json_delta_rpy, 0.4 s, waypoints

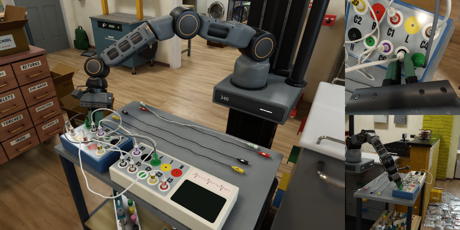R 612 -336 915, 41 24 -88, 48 -88 -1, 11. Base. Camera 1004 283 1372, -69 -50 -53, -59 81 1

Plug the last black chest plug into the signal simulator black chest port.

{"arm": {"rotation": {"roll": -0.9, "pitch": 0.7, "yaw": 0.4}, "grip": 0.23}, "base": {"forward": -0.1, "left": 0.0, "turn_left": 0.0}}
